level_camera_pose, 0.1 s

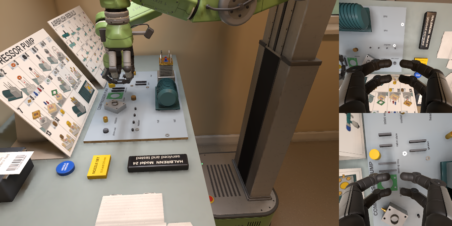R -209 407 869, 0 95 30, 100 -1 1, 18, tips 18 -17 130, 18 17 131, -18 17 131, -18 -17 131. L -132 268 601, 0 100 0, 6 0 -100, 14, tips 18 15 131, 18 -15 131, -18 -15 130, -18 15 131. Base. Camera 1278, 0 55 84, 100 0 0
R448602467500595530600499501018t500500500i500500500m500500500r500500500 L467567400500600500506500400014t500500500i500500500m500500500r500500500 B500500500

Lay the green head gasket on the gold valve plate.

R447605467499596529600500504018
